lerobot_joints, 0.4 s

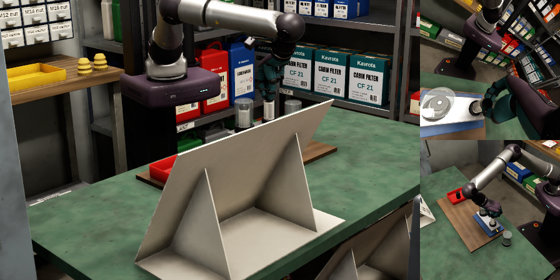R joints 20 60 61 59 -23 110 -133, 539 74 142, 0 0 -100, -96 26 0, 18, tips 15 29 125, 24 61 126, 6 63 125, -10 43 56, -22 42 51. Torso joints 639. Base. Camera 1927 -962 629, -81 49 -34, 53 85 -3
{"j1.pos": 20.5, "j2.pos": 60.2, "j3.pos": 60.6, "j4.pos": 59.0, "j5.pos": -23.2, "j6.pos": 110.4, "j7.pos": -133.1, "grip.pos": 19, "thumb_x.pos": 15.4, "thumb_y.pos": 29.0, "thumb_z.pos": 124.6, "index_x.pos": 23.5, "index_y.pos": 61.0, "index_z.pos": 125.8, "middle_x.pos": 6.0, "middle_y.pos": 62.9, "middle_z.pos": 125.2, "ring_x.pos": -10.2, "ring_y.pos": 43.2, "ring_z.pos": 55.8, "little_x.pos": -21.9, "little_y.pos": 41.7, "little_z.pos": 50.8, "t1.pos": 639.1, "forward.pos": 0.0, "left.pos": 0.0, "turn_left.pos": 0.0}

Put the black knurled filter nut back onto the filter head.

{"j1.pos": 27.7, "j2.pos": 57.4, "j3.pos": 60.0, "j4.pos": 65.5, "j5.pos": -13.7, "j6.pos": 96.3, "j7.pos": -114.2, "grip.pos": 3, "thumb_x.pos": 16.8, "thumb_y.pos": 44.1, "thumb_z.pos": 120.6, "index_x.pos": 22.4, "index_y.pos": 52.6, "index_z.pos": 123.3, "middle_x.pos": 6.5, "middle_y.pos": 56.5, "middle_z.pos": 122.3, "ring_x.pos": -10.4, "ring_y.pos": 43.5, "ring_z.pos": 55.7, "little_x.pos": -21.5, "little_y.pos": 41.7, "little_z.pos": 50.8, "t1.pos": 639.4, "forward.pos": 0.0, "left.pos": 0.1, "turn_left.pos": 0.0}
